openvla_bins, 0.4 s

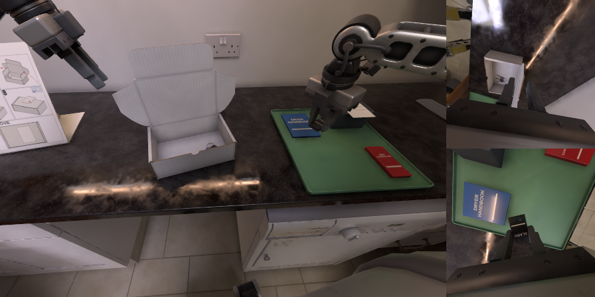R 269 -71 466, 12 64 76, 51 62 -59, 31. L -284 -159 380, 31 59 75, -31 -69 66, 25. Base. Head -15 46. Camera 394, 0 -70 -72

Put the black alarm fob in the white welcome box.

83 125 127 127 89 86 66 128 128 128 128 128 128 59 128 128 128 128 128
